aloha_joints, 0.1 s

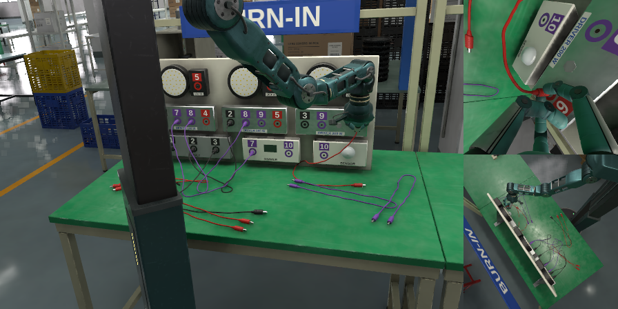R joints -13 40 59 1 -98 -40, 636 198 184, 40 53 -75, 44 60 66, 21, tips 0 30 106, 11 7 148, -11 6 149. Torso joints 800. Base. Camera -234 -894 676, 32 87 -39, 93 -37 -7
[-0.233, 0.699, 1.036, 0.016, -1.713, -0.699, 0.14, 0.000, 0.030, 0.106, 0.011, 0.007, 0.148, -0.011, 0.006, 0.149, 0.800, 0.000, 0.000, 0.000]

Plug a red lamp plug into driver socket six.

[-0.231, 0.694, 1.039, 0.018, -1.711, -0.702, 0.12, 0.000, 0.030, 0.106, -0.010, -0.006, 0.133, 0.009, -0.005, 0.135, 0.799, 0.000, 0.000, 0.000]
